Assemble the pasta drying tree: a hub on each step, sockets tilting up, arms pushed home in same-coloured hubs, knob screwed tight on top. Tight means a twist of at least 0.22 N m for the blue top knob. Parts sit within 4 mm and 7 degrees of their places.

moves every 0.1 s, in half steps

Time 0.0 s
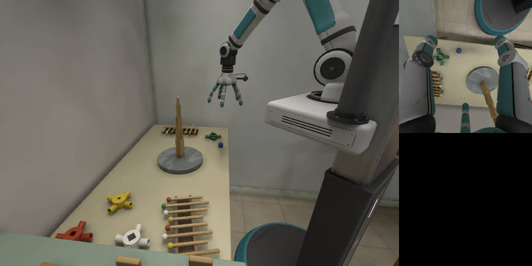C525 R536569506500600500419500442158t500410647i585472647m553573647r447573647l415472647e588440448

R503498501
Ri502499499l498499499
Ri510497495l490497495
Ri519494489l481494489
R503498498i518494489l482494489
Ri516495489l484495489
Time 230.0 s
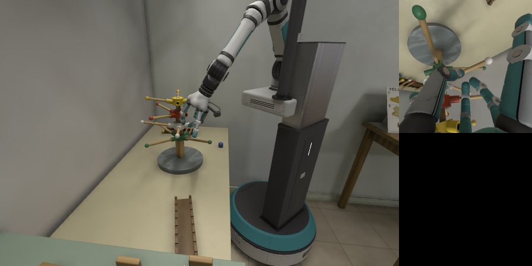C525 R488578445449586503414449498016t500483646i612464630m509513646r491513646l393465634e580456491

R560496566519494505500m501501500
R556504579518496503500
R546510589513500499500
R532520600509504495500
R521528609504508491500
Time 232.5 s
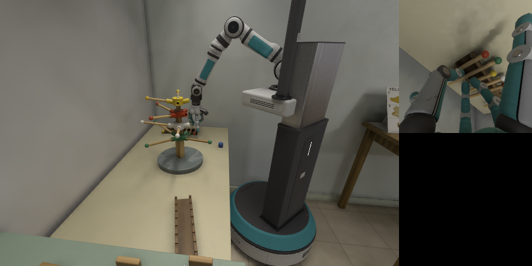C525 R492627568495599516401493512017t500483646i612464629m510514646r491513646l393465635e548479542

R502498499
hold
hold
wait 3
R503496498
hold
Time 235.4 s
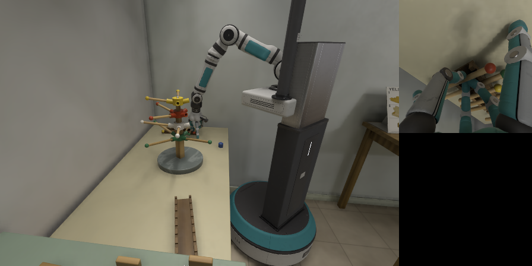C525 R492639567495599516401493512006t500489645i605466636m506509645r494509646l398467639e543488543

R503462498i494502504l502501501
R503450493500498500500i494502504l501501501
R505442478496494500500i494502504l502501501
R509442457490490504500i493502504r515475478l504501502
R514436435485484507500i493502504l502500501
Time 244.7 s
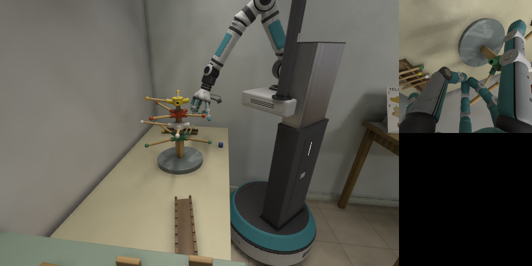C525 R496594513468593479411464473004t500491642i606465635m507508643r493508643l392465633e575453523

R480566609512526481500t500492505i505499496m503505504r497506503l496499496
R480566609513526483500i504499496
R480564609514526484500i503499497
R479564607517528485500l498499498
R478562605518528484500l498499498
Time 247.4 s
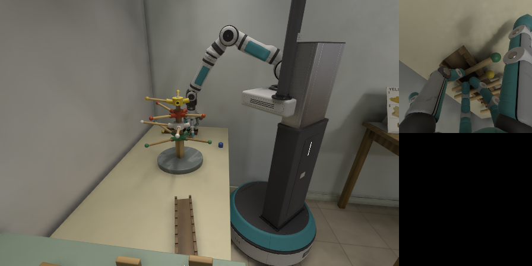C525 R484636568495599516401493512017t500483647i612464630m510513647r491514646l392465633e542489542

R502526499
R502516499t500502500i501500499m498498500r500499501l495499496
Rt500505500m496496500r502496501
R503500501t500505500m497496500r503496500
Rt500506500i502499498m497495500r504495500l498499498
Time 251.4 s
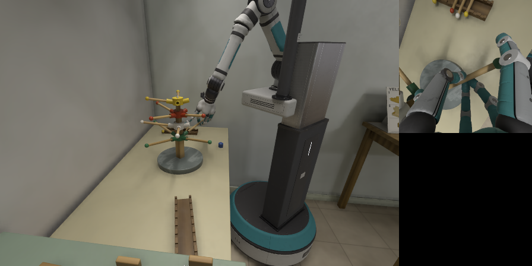C525 R502601505471591530575541449006t500489646i589471645m506510646r494510646l401468640e571457504

hold
hold
Rm485472476r514474478
hold
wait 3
R502500503
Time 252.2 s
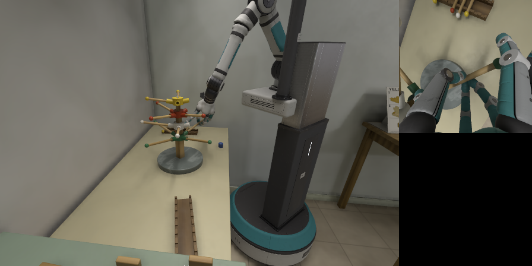C525 R502601505471591530575541448006t500489646i589471645m506509646r494510646l401468640e571457504

hold
hold
hold
R498500497
R494504494498500501500
R494504494
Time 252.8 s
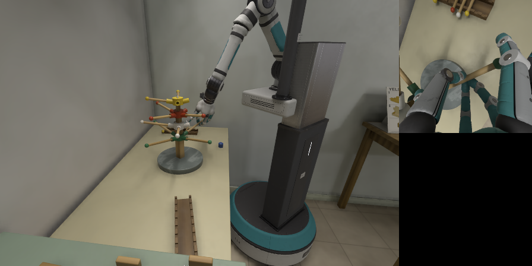C525 R501601504471591530575541448006t500489646i589471645m506509646r494510646l401468640e570457504

R495500496
R496498493m486472476
R497500495
R498500497
hold
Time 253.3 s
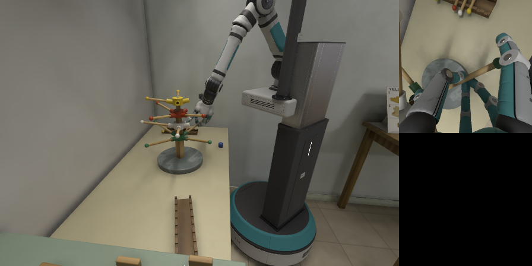C525 R499602503470591529575541448006t500489646i589471645m506509646r494510646l401468640e569458503

hold
hold
R499500498
R496502493
R493502493
R494502494
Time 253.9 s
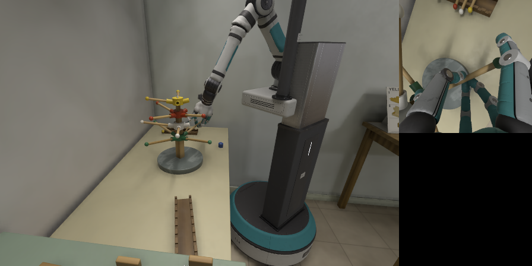C525 R498603502471591529575541448006t500489646i589471645m506509646r494510646l401468640e568459502

hold
hold
hold
R497500495t501530476m486472476r513474478
R490504487
R488504484
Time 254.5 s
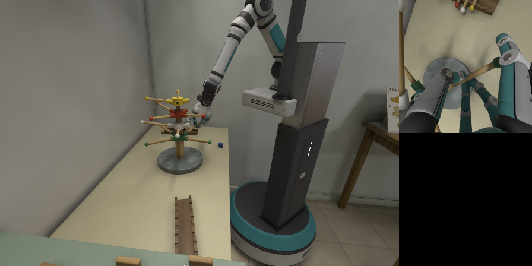C525 R497603500471591529575541448006t500489646i589471645m506509646r494509646l401468640e567460502

R488504484
R494502490
hold
R499496498
R501496502t501530476r512474479
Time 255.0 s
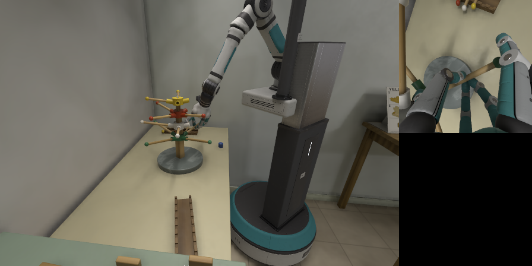C525 R496604499471591530575541448006t500489646i589471645m506509646r494509646l401468640e566461500

R503496505
R507496507
hold
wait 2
Rt500517490m493485490r507486491
R505498504500502500500t500501500m500499500r500499500
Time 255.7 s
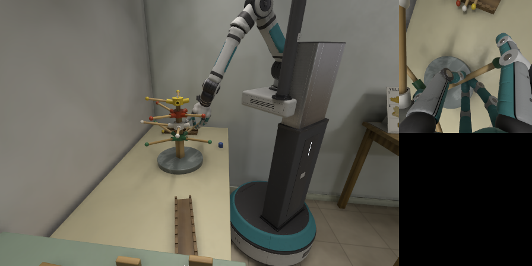C525 R496603499470591529575541448006t500488646i589471645m506509646r493509646l401468640e567460501

Rt500499500m500501500r500501500
Rm500501500r500501500
Rt500500498m501500499r500500499
R503500501500498500500t500500499m501500499r500500499
R503500501t500498499m502502499r499502499
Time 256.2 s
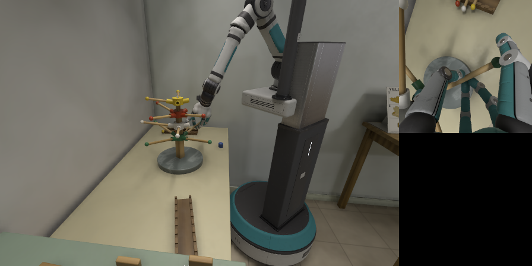C525 R496603500470591529575541448011t500485646i589471645m507511646r492511646l401468640e567460501

Rt500498499m502502499
Rm502502500r499502499
Ri508497496r499501500l496499497
Rt500500501i515495491m501501501l494498496
R506492501t500500501i516495491m501501501r499501501l489496491
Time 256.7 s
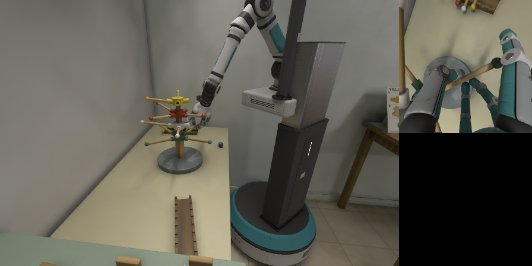C525 R497603500470591529575541448016t500483646i598468640m509513646r491513646l398467638e567460501

R510486501i514495490l491497493
R513480502i510497492l492497493
R514478503l497499498
R519476507
R525472510t500498500m501502500r499501500
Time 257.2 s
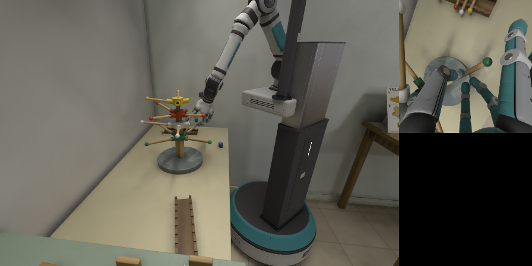C525 R500598501470591529575541448017t500483646i607465634m509514647r490514646l392465633e571457503

R537462507497500499500m502502500r499502500l495498495
R552456501496500493500l494498495
R568448488493500488500l497499497
R580442477489498483500
R584438472487500482500
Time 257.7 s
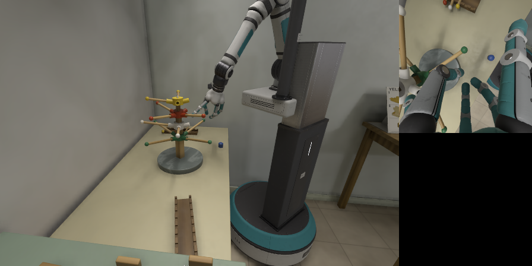C525 R517585498478595523579531446021t500482646i607465634m511515647r489515646l387463629e588448508

R582440473486502481500t500501500i506498495m499499500r501499500
R570450485487506482500t500502499i505498495m498498499r501498499
R557458498488514484500t500508496i503499497m495494496r504494496l503501503
R544470518489526483500t500501500i503499497m499499500r500499500l499500500
R528478534491534485500t500505498i502499498m497496498r503496498l502501502
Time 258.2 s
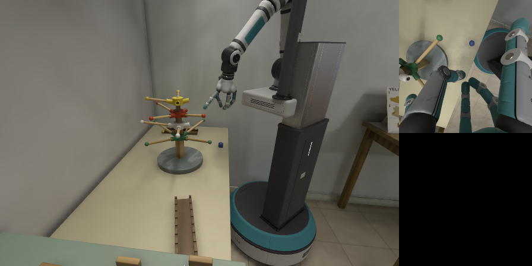C525 R532575496493599515575515436012t500487644i608465633m508512645r492512644l388464630e605443515

R512490554494544487500t500508495i499500500m495493496r505493496l506502505
R501500570497554488500t500497502i504499496m501501502r499502502l499500499
R486510584503562489500i504499496m503503502r498503502
R474518591506564491500i507498494m503505503r497505503
R466524601510568494500
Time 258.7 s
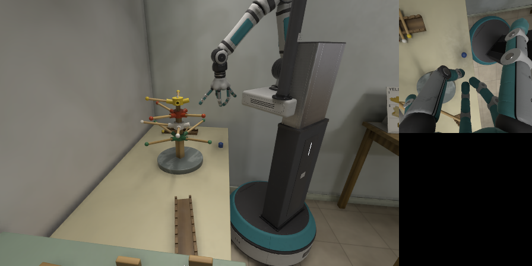C525 R530576517511599512530508405016t500483647i609465633m510513646r491513646l388464629e599444518

R460530610513574494500
R452538609517578497500
R446544604519576500500
R442548597520576506500
R441552591521574511500
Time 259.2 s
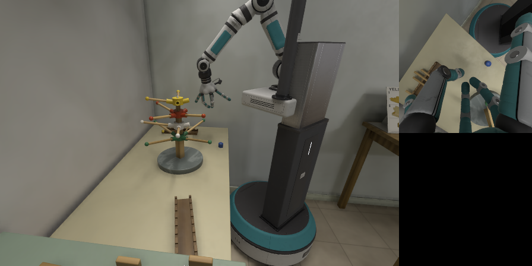C525 R517588545521597514460522411017t500483647i613463629m510513646r490513646l387464629e576452526

R438558578521572515500
R434562569520568521500
R431564556517564524500
R430566546515562528500
R424574537514564534500
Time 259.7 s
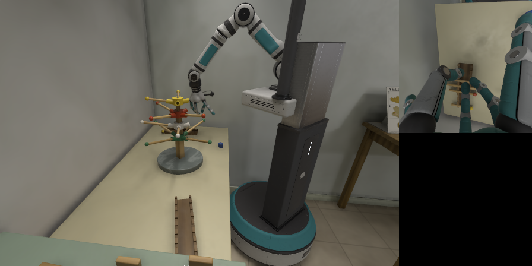C525 R498605561512598518413519455017t500483647i613463629m510513646r490513646l387464629e558466534

R421580532511564538500
R422578527509560537500
R429568523505554535500
R442556517503544531500
R456544513501534525500
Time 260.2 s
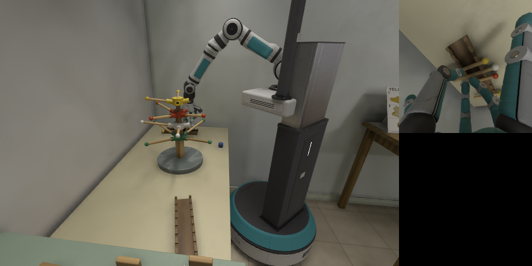C525 R480624568494597521400493503017t500483647i613463629m510513646r490513646l387464629e546481539

R472528508501522516500
R483516503500512512500
R491504501
hold
R502498499
R503498498500500500500
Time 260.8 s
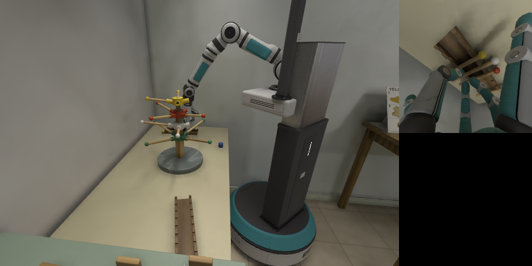C525 R476627569489597522402486512017t500483647i613463629m510513646r490513646l387464629e544485540

hold
R502498499
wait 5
R502504499
R502514499
R502528499
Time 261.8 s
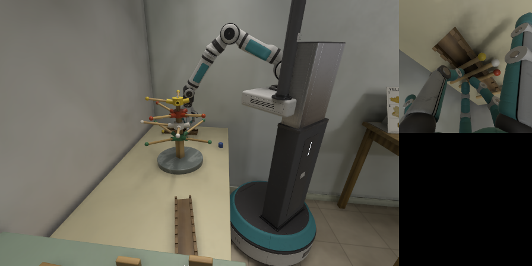C525 R476629569489597522402486512017t500483647i613463629m510513646r490513646l387464629e543487540

R503540501
R503544501
R503536501
R503524501
R503516501t500503499m499499500r500499500
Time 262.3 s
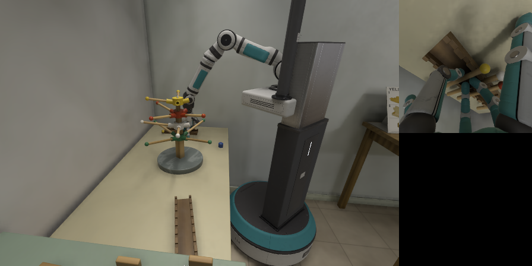C525 R476639569489597522402487512017t500483647i613463629m510513646r490513646l387464629e539494541

R502506499t500506499m497496500r502497500
Rt500506500
Rm497496500r503497500
Rt500501500m499499500r501500500
Rt500513492i498500502m493490493r507491494l503501503
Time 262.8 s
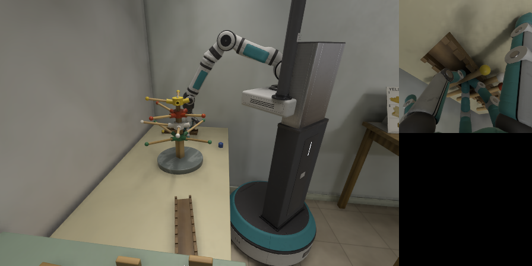C525 R476640569489597522402486512011t500487648i613463629m508511648r491512647l387464629e539495541

Rt500524482i496501504m487481484r513482485l506501505
Rt500531473i493502507m483475476r517476478
Rt500530475i492503506m484476478r515477480l506502505
R502496499i493503506l506502505
R502488499i494502505l506502505
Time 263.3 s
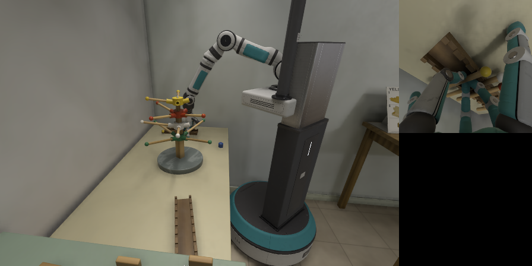C525 R476640569489597522402486512006t500490645i604466636m506510646r494510645l395466636e539495541

R502476499i494502504m485475479l506502504
R503458498i495501503l506502504
R505442492501498502500l506502504
R513428475501496506500i495501503l507502504
R523416458504496510500i495502503l507502504
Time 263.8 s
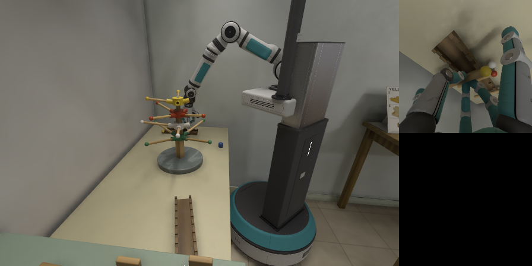C525 R477626566486596523402483510006t500490645i597468641m506510646r494510645l404469642e544485539

R531404441506494513500
R535396431507492515500i497501502r514476480l504502502
R535392427505492516500i497501501l503501501
R536392429505492516500
R535394427507492515500m486474478l502501501
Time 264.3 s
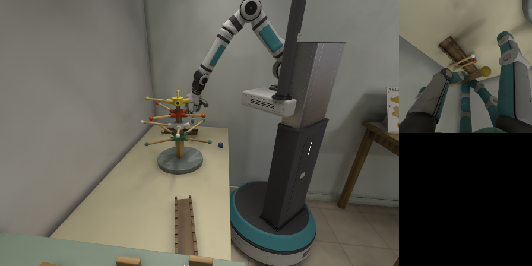C525 R485601549472592526405470502006t500490645i592470644m506510646r494510645l410471645e563461527

R536394426507492515500i497501501
R534396422506492517500
R532398419506492517500
R527404415504494518500
R523410408502496522500
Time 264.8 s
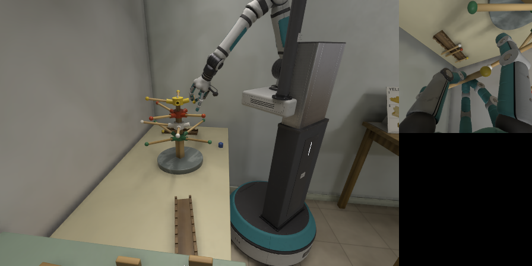C525 R493571525454584529412454493006t500490645i589471645m506510646r494510645l411471645e590446518

R519416401500498523500
R515424394500498526500t500529477r513476481
R508436387495498529500
R500448382491500531500
R493462378487502532500
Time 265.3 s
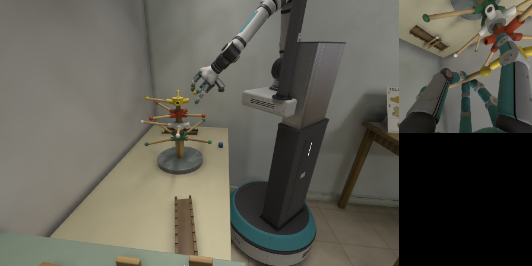C525 R494553495433569526427432495006t500490645i589471645m506510646r494510645l411471645e605443515

R486474375483502534500
R480484373482502535500
R478490373479500534500
R475498372478498533500
R474504378478496530500
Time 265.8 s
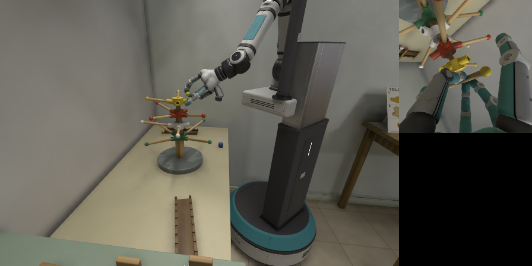C525 R489549464416552517449415507006t500490645i589471645m506510646r494510645l411471645e596446502

R472512390482494525500
R471520407485492521500m487474478r512476480
R473524430488490515500
R477522451492490510500
R483518480494492506500
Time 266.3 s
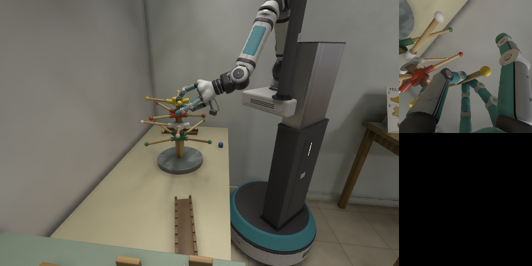C525 R481554439408539506463409515006t500489645i589471645m506510646r494510645l411471645e586455487

R488514503495496503500
R493510519
R498506523t500529476m487473478r511476481
R501500516500498500500
hold
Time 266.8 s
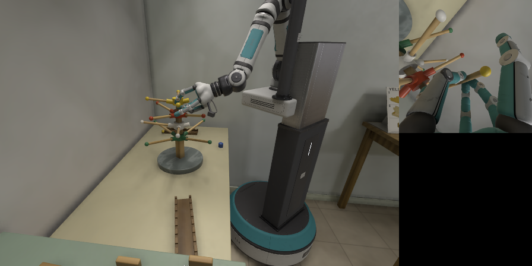C525 R479557442407537503463408516006t500489645i589471645m506509646r493510645l411471645e584455487

hold
R499500503
hold
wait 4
R500498504
hold
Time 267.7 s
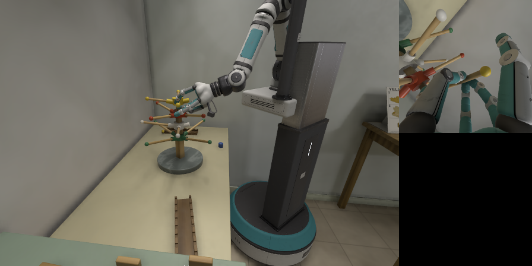C525 R479557442407538503463408516006t500489645i589471645m506509646r493510645l411471645e584455487

hold
hold
R499498506503506501500
R497498507504510500500m488473478r510476482
R499500506
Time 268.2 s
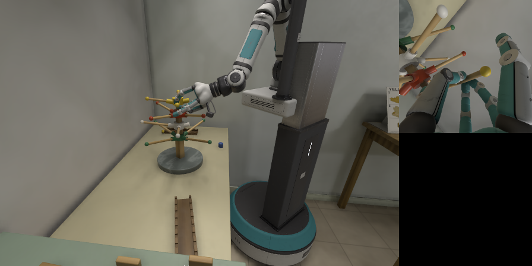C525 R478557443408538507464408516006t500489645i589471645m506509646r493510645l411471645e584456486

R500498507
R501498509
R499500510
R500500512
R500500512
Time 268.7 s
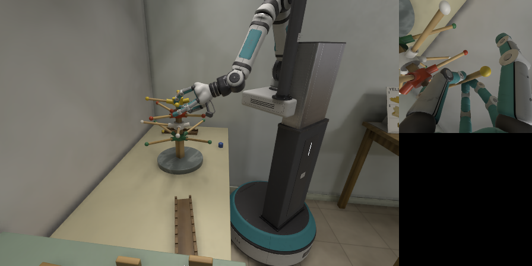C525 R478557445408538507464408516006t500489645i589471645m506509646r493510645l411471645e583456487

R502502515
R502504518
R501504521
R501502521
R498502520
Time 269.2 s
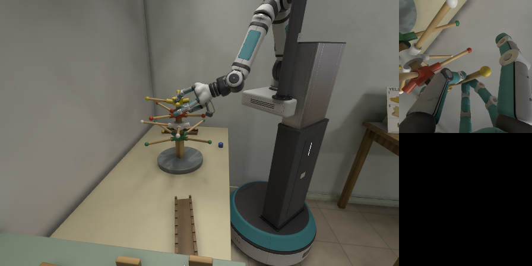C525 R478558449408538507464408516006t500489645i589471645m506509646r493510645l411471645e583455488

R498502520
R500502514
hold
Rr509476483
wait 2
R500500507
hold
R501500509
hold
R501498506
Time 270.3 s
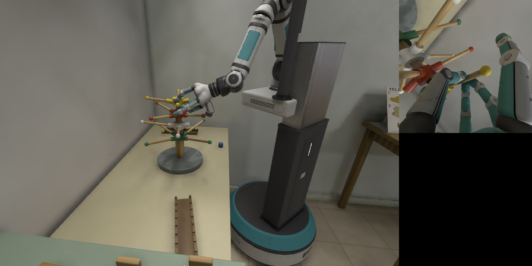C525 R478559450408538507464408516006t500489645i589471645m507509646r494509645l411471645e583455489

R501498502
R501498497
R501496494
hold
R502498499
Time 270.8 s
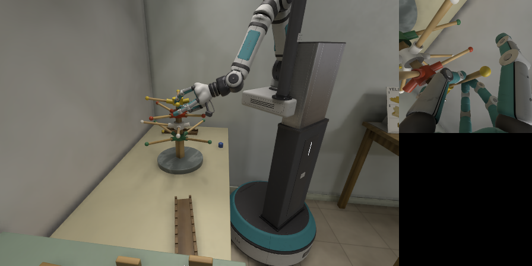C525 R478559450408538508464408516006t500489646i589471645m506509646r493509645l411471645e583455489

Rt501530475m489473479r508476483
hold
Rt501524483m491479485r507481488
R502498499497500499500t500509495m497492496r502493497
Rt500499500m500501500r500501500
hold
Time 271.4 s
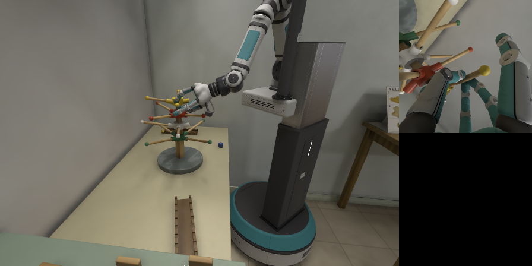C525 R478559450408538507464408517010t500487646i589471645m507510646r492511646l411471645e583455489

Rt500500499m501501499r500500499
Rt500500499r500500499
R501496502501500502500t500499499m502501499r499501499
hold
hold
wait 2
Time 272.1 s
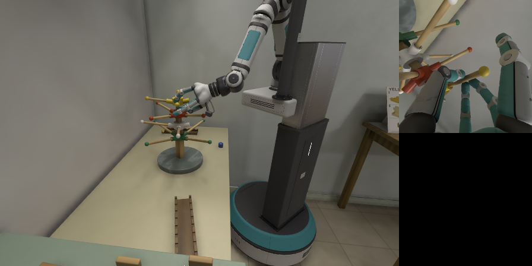C525 R478558449408537507464408516013t500485645i589471645m509512645r491512645l411471645e583455488

R509496499i507498497m500501501r500500501l493498497
R517492494t500499501i515495491m501501501r499501501l487496492
R528484485t500498501i516495491l487495492
R537478480502500499500t500496501i514495490m502502501r498502501l487495491
R534480486502502496500i511497492l489496492
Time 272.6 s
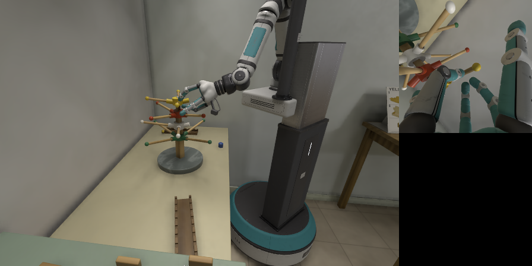C525 R483556446408538508464408516016t500483646i606466636m509513646r490513646l398467638e587453489

R522488498i505498495r499502500l490497492
hold
R502498503i504499496l496499496
Ri507498494
hold
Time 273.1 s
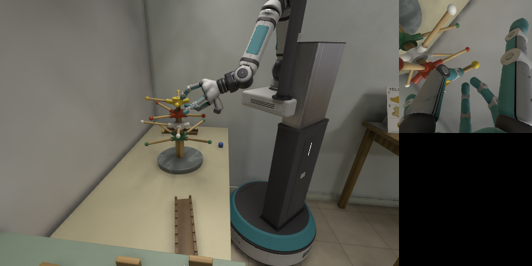C525 R486554446408539509463409516020t500481647i608465634m511515647r489515646l388464630e589452489

R502498503t500502500i505498496m499499500r500499501
R504496510502500499500t500503499m498498499r501499500
R507494519505500497500t500508496i499500501m495494496r504495497l502501502
R513488537511500495500t500501499i501500499m499499499r501499499l499500500
R519482554515500493500t500499501m501501500r500500501
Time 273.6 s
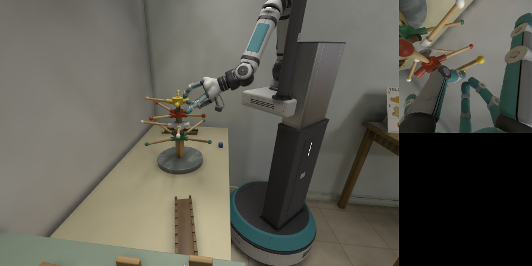C525 R488553451409541511460409510012t500486644i612463630m508511645r491512645l387464629e591451492

R525480567516500492500m502503502
R526482576517500489500r499501501
R522490581517500485500
R513500586513500483500i503499497
R504514594509502476500
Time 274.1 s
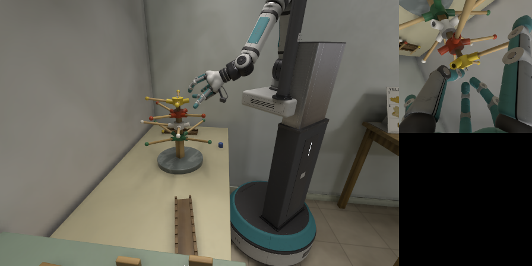C525 R493551472415550516449414498017t500483646i611464631m510514647r490514646l387464629e599445505

R499528604505504471500
R493538610502504468500
R488548613498506466500
R482556615497506464500
R478560612497506464500
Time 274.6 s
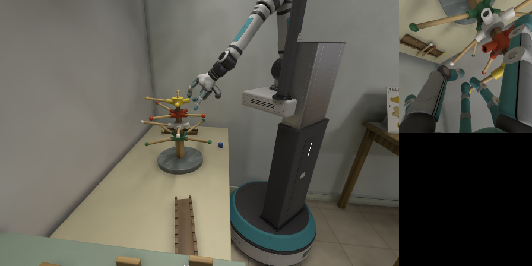C525 R490564502435574519425434500017t500483646i612464630m510514647r490514646l387464629e598444513

R477564608496506467500
R475568605495506470500
R474572603498506473500
R474574598499506475500
R473578597498504478500
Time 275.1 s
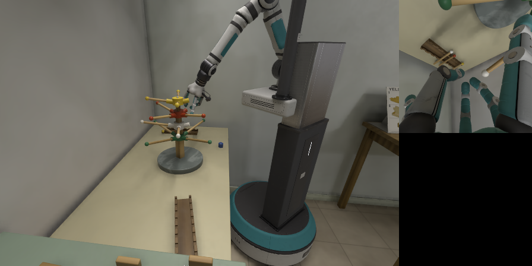C525 R484582527456587519412454506017t500483646i612464630m510514647r490514646l387464629e579450519

R471582593497502480500
R471584591499502484500
R469584587500502486500
R468586585499502487500
R467586584500502488500
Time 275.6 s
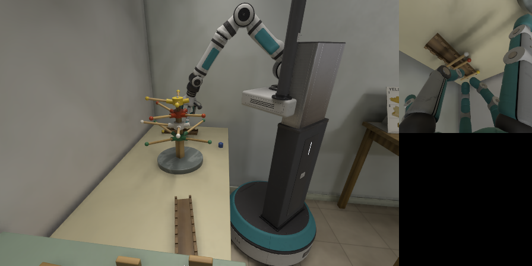C525 R475608553472594518405470510017t500483646i612464630m510514647r490514646l387464629e557467530

R470580577501502490500
R475570570499502491500
R481556557500502493500
R485544544500500496500
R489530528501500497500
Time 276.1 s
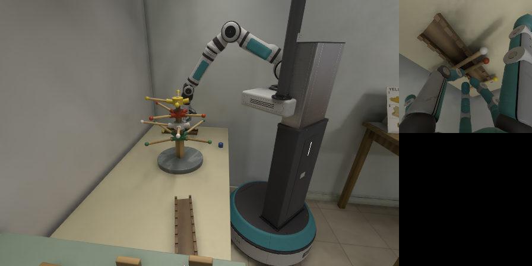C525 R469625569479596518403477511017t500483646i612464630m510514647r490514646l387464629e544484541

R494516518501500497500
R499506506
hold
hold
R503496501
hold
